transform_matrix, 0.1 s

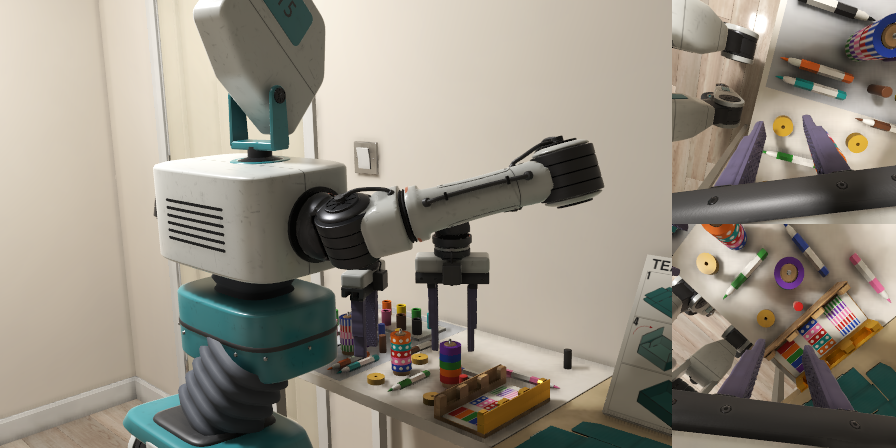R 338 -190 126, 0 0 -100, 61 -79 0, 52. L 320 20 74, 0 0 -100, 91 41 0, 52. Base. Camera -676 -1018 618, 65 73 -20, 74 -67 -4
right matrix: 0.792 0.611 -0.001 0.338 0.611 -0.792 0.002 -0.190 0.001 -0.002 -1.000 0.126; gripper: 0.052
left matrix: -0.414 0.910 -0.004 0.320 0.910 0.414 0.005 0.020 0.006 -0.002 -1.000 0.074; gripper: 0.052
base: 0.000 0.000 0.000

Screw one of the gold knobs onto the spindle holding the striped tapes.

right matrix: 0.793 0.609 0.002 0.338 0.609 -0.793 0.003 -0.190 0.003 -0.001 -1.000 0.127
left matrix: -0.491 0.871 0.003 0.324 0.871 0.491 0.002 0.002 0.000 0.003 -1.000 0.058
